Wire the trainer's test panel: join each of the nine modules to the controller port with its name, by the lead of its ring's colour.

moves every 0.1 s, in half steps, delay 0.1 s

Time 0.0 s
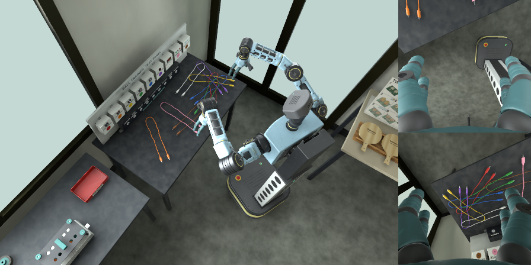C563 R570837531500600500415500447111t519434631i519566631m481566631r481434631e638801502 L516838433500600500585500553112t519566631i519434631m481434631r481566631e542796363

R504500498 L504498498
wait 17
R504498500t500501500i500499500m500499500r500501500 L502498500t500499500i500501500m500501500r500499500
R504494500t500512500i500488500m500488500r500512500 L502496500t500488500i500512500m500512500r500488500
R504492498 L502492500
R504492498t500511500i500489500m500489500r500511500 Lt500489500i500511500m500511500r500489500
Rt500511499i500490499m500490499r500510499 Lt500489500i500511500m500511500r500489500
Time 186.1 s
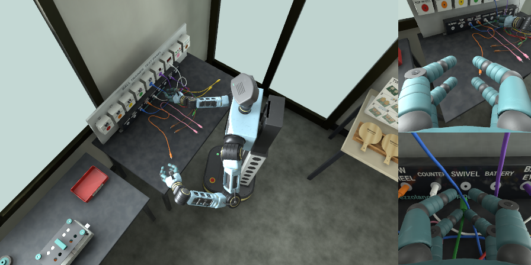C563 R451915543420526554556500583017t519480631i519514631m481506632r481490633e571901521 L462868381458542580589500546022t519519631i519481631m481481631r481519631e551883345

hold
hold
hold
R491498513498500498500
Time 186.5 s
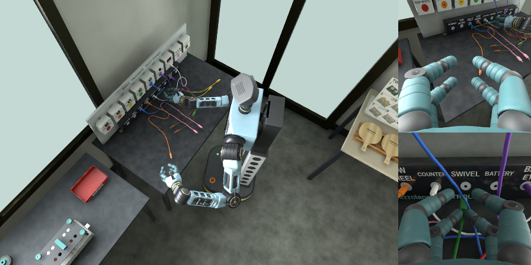C563 R451915543420526554556500583023t519478631i519518631m481507632r481490633e571901521 L462868381458542580589500546022t519519631i519481631m481481631r481519631e551883345

R480496523
R470496532496500496500
R468496532
R476496524496498496500
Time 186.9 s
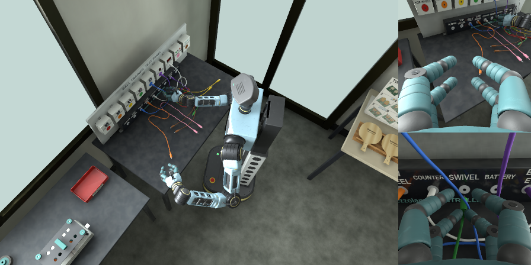C563 R448915546421528554556500583023t519478631i519518631m481507632r481490633e568901522 L462868381458542580589500546022t519519631i519481631m481481631r481519631e551883345

hold
hold
R500500502500500500500
hold
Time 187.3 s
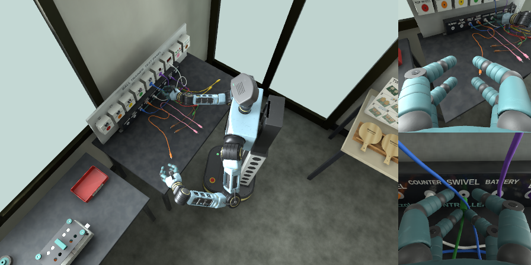C563 R445915548421530553556500583023t519478631i519518631m481507632r481490633e565900524 L462868381458542580589500546022t519519631i519481631m481481631r481519631e551883345

hold
R502500502
hold
hold
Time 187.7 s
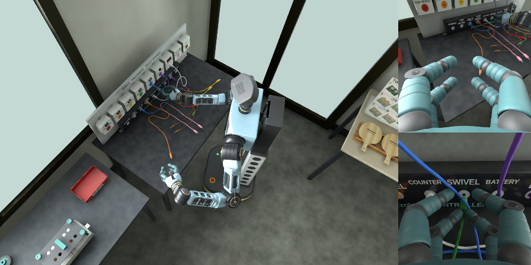C563 R445915548421530553556500583023t519478631i519518631m481507632r481490633e565900524 L462868381458542580589500546022t519519631i519481631m481481631r481519631e551883345

hold
R502500502
hold
hold
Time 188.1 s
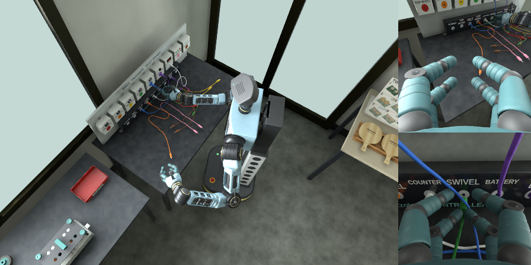C563 R445915548421530553556500583023t519478631i519518631m481507632r481490633e565900524 L462868381458542580589500546022t519519631i519481631m481481631r481519631e551883345

hold
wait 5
R502500500
R502500500500498502500
R500500502
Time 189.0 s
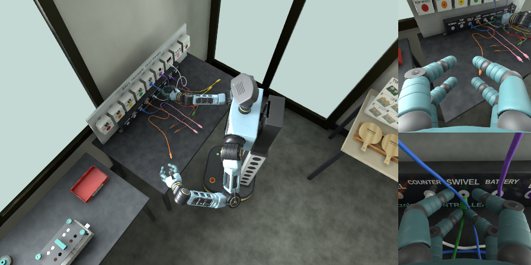C563 R445915548421530553556500583023t519478631i519518631m481507632r481490633e565900524 L462868381458542580589500546022t519519631i519481631m481481631r481519631e551883345

R498500504
R495500508
R493500508
R493500508
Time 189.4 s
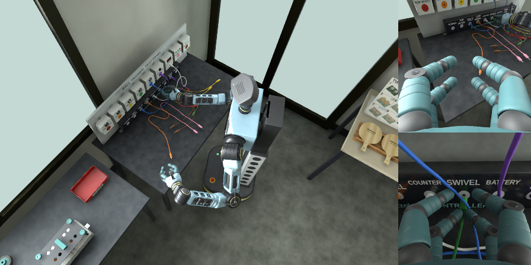C563 R445915548420529553555501583023t519478631i519518631m481507632r481490633e565900524 L462868381458542580589500546022t519519631i519481631m481481631r481519631e551883345

R493500508
R494498506
hold
hold
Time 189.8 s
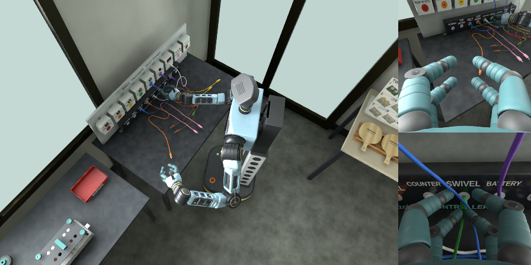C563 R444915549420529553555501583023t519478631i519518631m481507632r481490633e564900524 L462868381458542580589500546022t519519631i519481631m481481631r481519631e551883345

R498500504
hold
hold
hold
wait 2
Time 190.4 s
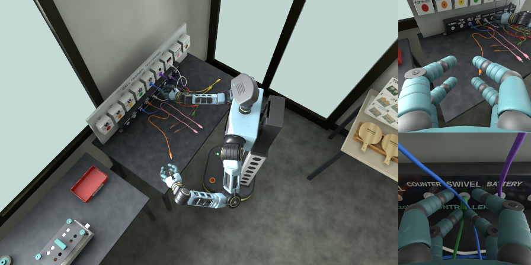C563 R444915549420529553555500583023t519478631i519518631m481507632r481490633e564899524 L462868381458542580589500546022t519519631i519481631m481481631r481519631e551883345

R495500508
R491500511
R487500513
R485500515
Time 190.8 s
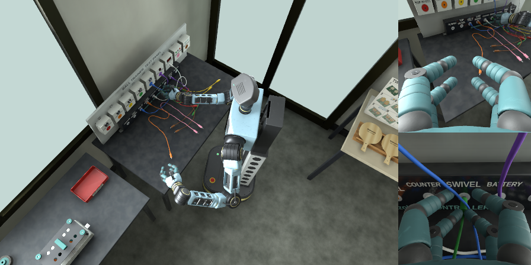C563 R443915549420529553555500583023t519478631i519518631m481506632r481490633e564899524 L462868381458542580589500546022t519519631i519481631m481481631r481519631e551883345

R483502515
R479502517
R477504518
R477504518
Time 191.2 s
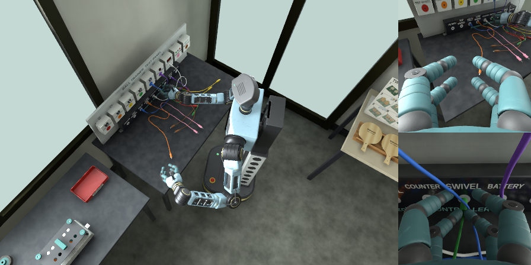C563 R442915550420530553555501583023t519478631i519518631m481506632r481490633e562899524 L462868381458542580589500546022t519519631i519481631m481481631r481519631e551883345

Ri500505501m500488495
R485502515502502502500m500490496r500511496
R495500508e500500504
R508498499i500502500
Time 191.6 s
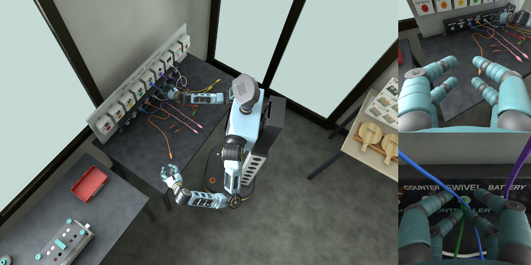C563 R441915550420530553555501583027t519478631i519521631m481507632r481490632e561899524 L463868381458542580589500546022t519519631i519481631m481481631r481519631e551883345

R510496497
hold
hold
hold
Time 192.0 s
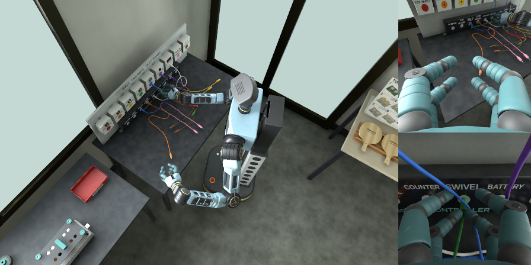C563 R442915550421529553556500583028t519478631i519523631m481507632r481489633e562899525 L461868381458543580589500546022t519519631i519481631m481481631r481519631e551883345

hold
hold
R504498500t500503500i500496500m500506498r500496498
Rm500515498r500489498
Ri500497500m500517498r500488497
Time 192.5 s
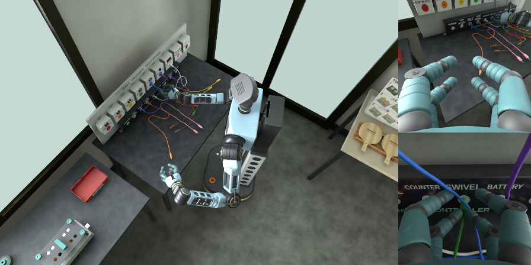C563 R442915550420529553556500583027t519478631i519522631m481508632r481489633e563899525 L462868381458542580589500546022t519519631i519481631m481481631r481519631e551883345

Rm500516499r500492499
R504498500m500511499r500499500
R519486491
R538468478500498500500m500504501
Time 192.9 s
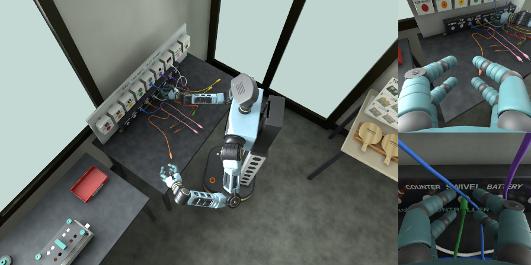C563 R443915550420529553556500583022t519481631i519519631m481523629r481479630e563899524 L462868381458542580589500546022t519519631i519481631m481481631r481519631e551883345

R556442468498492498500
R565420460496484494500m500499502e560496536
R565408462493474487500m500494501e552484564
R556404466489464481500m500493501
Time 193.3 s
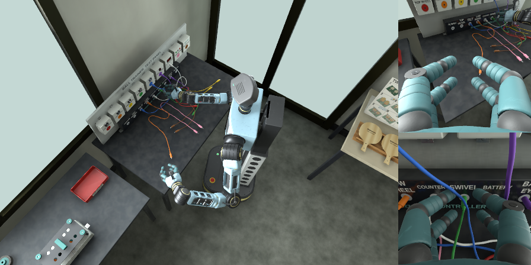C563 R449908546419530551553500585022t519481631i519519631m481526630r481481631e569900526 L462868381458542580589500546022t519519631i519481631m481481631r481519631e551883345

R544408471490460475500
R536412474490456473500
R530416478490456471500
R529420482492454471500m500499500e484442591
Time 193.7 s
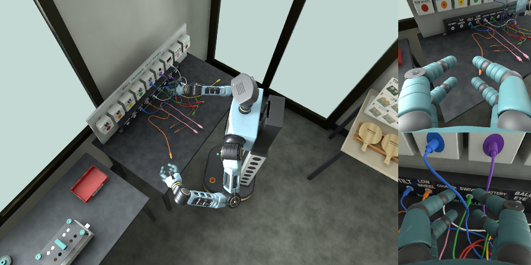C563 R457894541415541534537500593022t519481631i519519631m481520631r481481631e574895538 L462868381458542580589500546022t519519631i519481631m481481631r481519631e551883345

R533422486494454472500e486436587
R541424491496452474500e494434584
R550428499497450480500
R558434506499448486500
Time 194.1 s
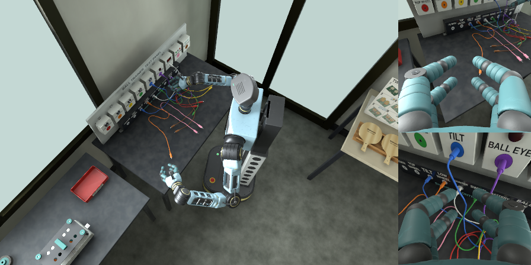C563 R461883538417555512515500599022t519481631i519519631m481519631r481481631e572887552 L462868381458542580589500546022t519519631i519481631m481481631r481519631e551883345

R567442517498448494500
R574450525498448502500
R578462535497448510500
R579472541497450516500
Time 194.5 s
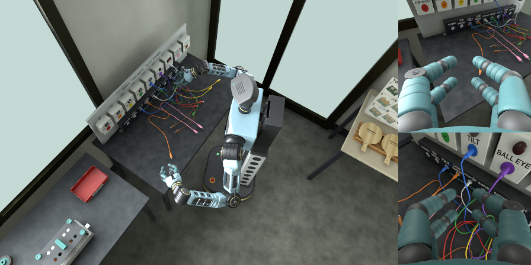C563 R471874539420559490488500599022t519481631i519519631m481519631r481481631e580879560 L462868381458542580589500546022t519519631i519481631m481481631r481519631e551883345

R583480550495452520500
R584484556493454522500
R590486560491454521500
R596488563491456521500
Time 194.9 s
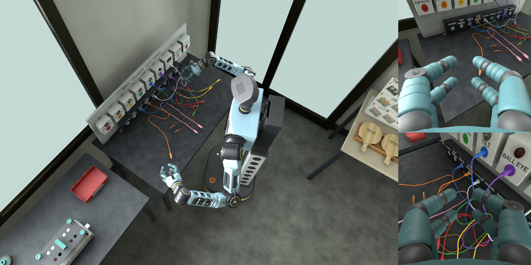C563 R483871545421552468462500593022t519481631i519519631m481519631r481481631e592880556 L462868381458542580589500546022t519519631i519481631m481481631r481519631e551883345

R592488560491460517500
R583488554493468512500
R558490538495478508500
hold
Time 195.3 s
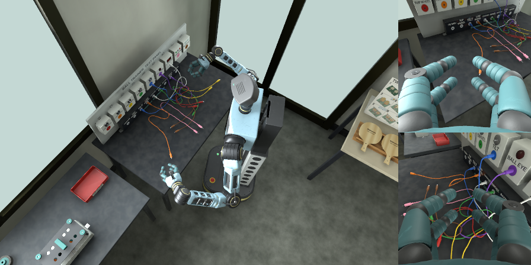C563 R496869554426544449443500582022t519481631i519519631m481519631r481481631e597882552 L462868381458542580589500546022t519519631i519481631m481481631r481519631e551883345

R515498509
hold
hold
hold
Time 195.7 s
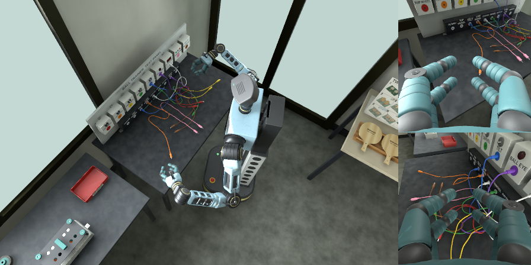C563 R500868556428542445439500579022t519481631i519519631m481519631r481481631e597882552 L462868381458542580589500546022t519519631i519481631m481481631r481519631e551883345

hold
hold
hold
R500500498
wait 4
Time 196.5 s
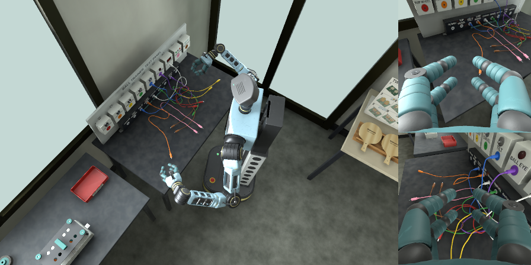C563 R500868556428542445439500579022t519481631i519519631m481519631r481481631e597882552 L462868381458542580589500546022t519519631i519481631m481481631r481519631e551883345

B500499497
B500495489
B500490478
B500484466
B499479455
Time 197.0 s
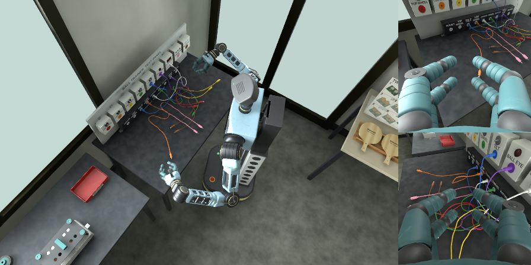C563 R504868559426542447442500581022t519481631i519519631m481519631r481481631e601882553 L460868386460542582590500544022t519519631i519481631m481481631r481519631e548883347

R504500504 B498474444
R504500502500500500500 B498471436
B498468429
B498466424
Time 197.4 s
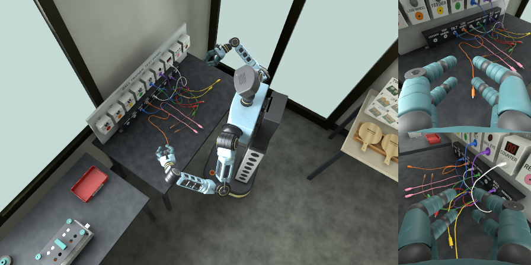C563 R526868580419542459455500589022t519481631i519519631m481519631r481481631e620882558 L455868415474542587596500529022t519519631i519481631m481481631r481519631e536883363

B497464421
B497463419
R504498498 B497463419
B498464422
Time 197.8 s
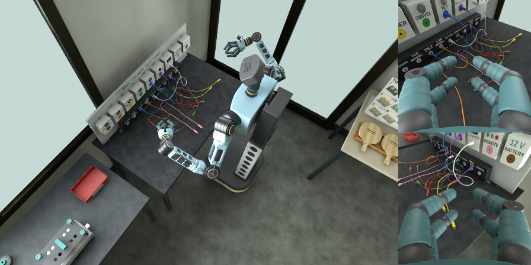C563 R562868603412542478476500597022t519481631i519519631m481519631r481481631e649882560 L456868458494543590600500507022t519519631i519481631m481481631r481519631e523883389

B498467426
B498469432
B498473439
B499477449
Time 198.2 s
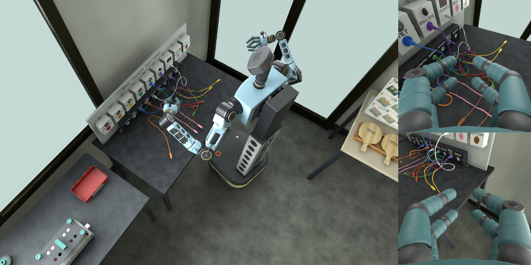C563 R601868617409542498498500600022t519481631i519519631m481519631r481481631e677882556 L467868499514543589599500485022t519519631i519481631m481481631r481519631e517883416

B499481459
B500486470
B500492482
hold
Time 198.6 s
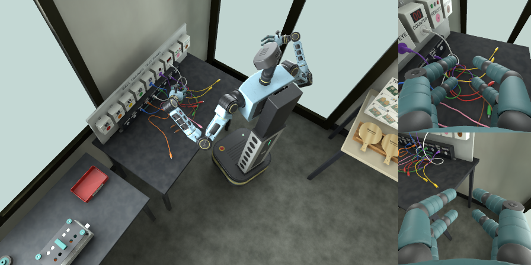C563 R625868621410542509510500599022t519481631i519519631m481519631r481481631e692882551 L477868520525543587596500473022t519519631i519481631m481481631r481519631e516883432

hold
hold
hold
hold
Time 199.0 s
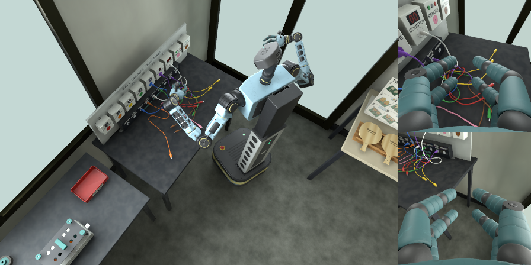C563 R627868620410542511512500599022t519481631i519519631m481519631r481481631e693882550 L477868522526542587596500472022t519519631i519481631m481481631r481519631e516883434

L528500504502504500500
L553506512502510500500
L580518530504520498500
L597532549506530498500
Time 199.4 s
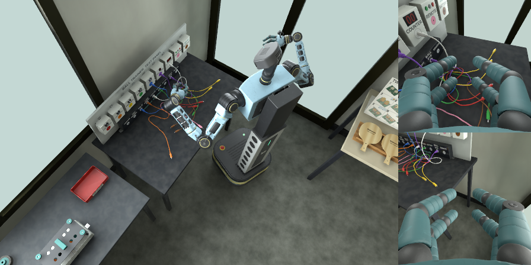C563 R627868620410542511512500599022t519481631i519519631m481519631r481481631e693882550 L480868523527542587595500470022t519519631i519481631m481481631r481519631e517884434

L600548569508540497500
L599560583508546495500
L592568590508550495500
L588574594508550495500
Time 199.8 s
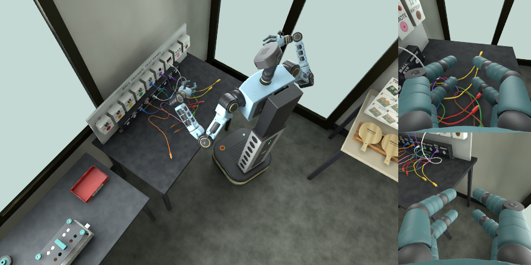C563 R627868620410542511512500599022t519481631i519519631m481519631r481481631e693882550 L495874532543539582589500454022t519519631i519481631m481481631r481519631e519886437

L586576596508550495500
L588578598506546494500
L587576600506538494500
L588576598504528496500
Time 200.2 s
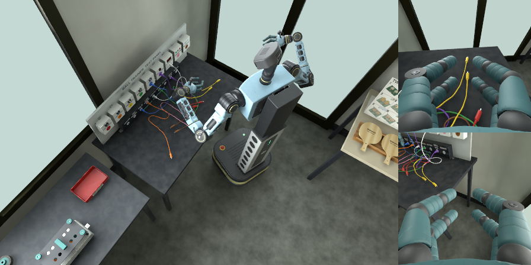C563 R627868620410542511512500599022t519481631i519519631m481519631r481481631e693882550 L509886546564533569573500432022t519519631i519481631m481481631r481519631e514889447

L588576598
L590578596
L588580594
L582582588
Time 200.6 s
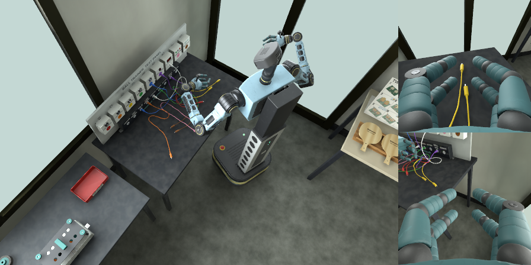C563 R627868621410542511512500599022t519481631i519519631m481519631r481481631e693882550 L523897562573530561565500424022t519519631i519481631m481481631r481519631e515893460

L569580571500500502500
L554574554
L536554533
hold
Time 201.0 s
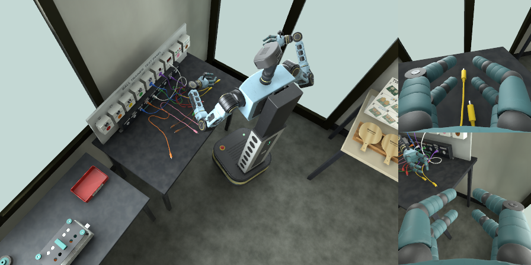C563 R627868621410542511512500599022t519481631i519519631m481519631r481481631e693882550 L534910574573530561564500423022t519519631i519481631m481481631r481519631e521897469

hold
hold
hold
hold
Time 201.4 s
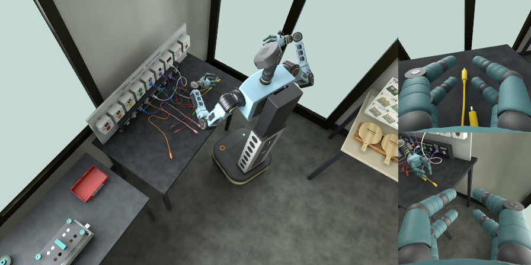C563 R627868621410542511512500599022t519481631i519519631m481519631r481481631e693882550 L536914576573531561564500423022t519519631i519481631m481481631r481519631e522897470

hold
hold
hold
L498500500
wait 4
L508514503t500498499i500504499m500504499r500496499
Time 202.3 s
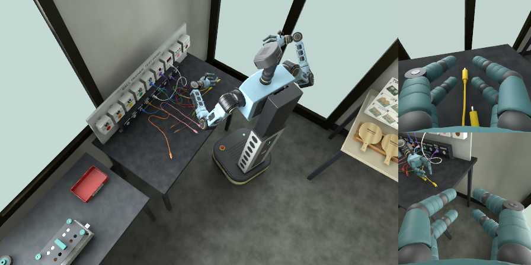C563 R627868621410542511512500599022t519481631i519519631m481519631r481481631e693882550 L536914576573531561564500423022t519519631i519481631m481481631r481519631e522897471

L516528507t500490497i500515495m500515495r500485495
L521542511t500496499i500506498m500506498r500493498
L523546516t500490496i500516493m500516493r500484493
L521544515t500504502i500494503m500494503r500507503
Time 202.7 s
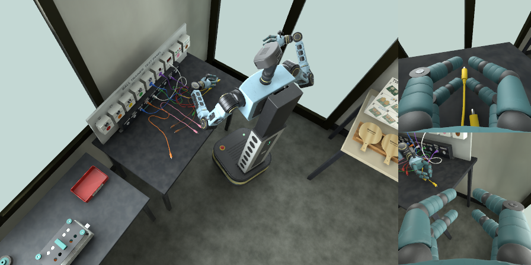C563 R627868621410542511512500599022t519481631i519519631m481519631r481481631e693882550 L538918578573531561564500423007t519513629i519490628m481489628r481510628e523898472

L519538513r500508503
L515530509
L512524507
L506516502
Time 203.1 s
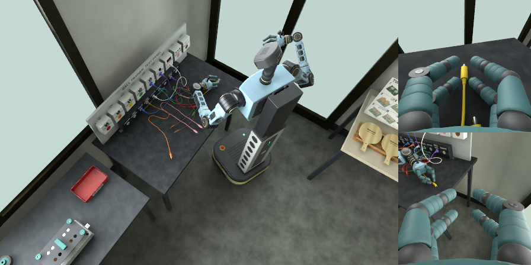C563 R627868621410542511512500599022t519481631i519519631m481519631r481481631e693882550 L541924580573531561564500423015t519516631i519485631m481485631r481515631e526899474

Lm500499500
Li500499500
Lm500499500
Lr500501501
Lm500499500
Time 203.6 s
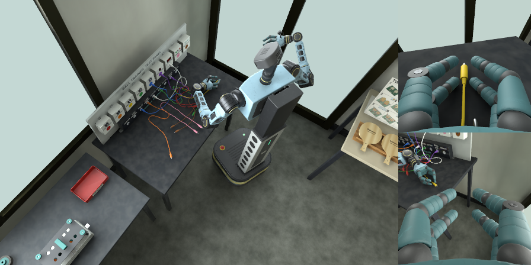C563 R627868620410542510512500599022t519481631i519519631m481519631r481481631e693882550 L542925581573531561564500423017t519517631i519483631m481484631r481516631e526899475

Lt500495500i500505500m500504500r500496501
Lr500496500
Lt500495500i500505500m500505500r500495500
Lt500495500i500505500m500505500r500494500
Lt500495500i500505500m500505500r500494499
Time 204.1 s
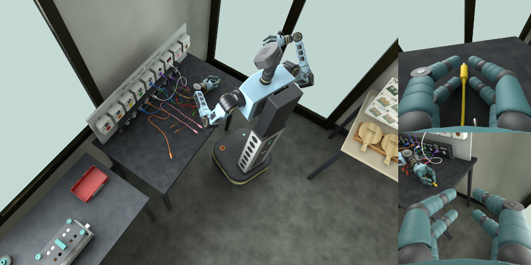C563 R627868620410542511512500599022t519481631i519519631m481519631r481481631e693882550 L542925580573531561564500423008t519512631i519488631m481487631r481515632e526899475

Lt500495500i500505500m500505500r500493499
L500504500t500495500i500505500m500506500r500492499
Li500504500m500506500
Lt500499499i500502499m500502499r500496498
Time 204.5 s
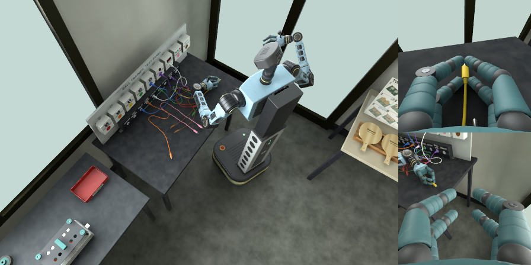C563 R627868620410542511512500599022t519481631i519519631m481519631r481481631e693882550 L542925580573531561564500423000t519506631i519492632m481491632r481513632e526899475

Lt500497498i500506497m500506497r500492496
hold
Lr500492497
hold
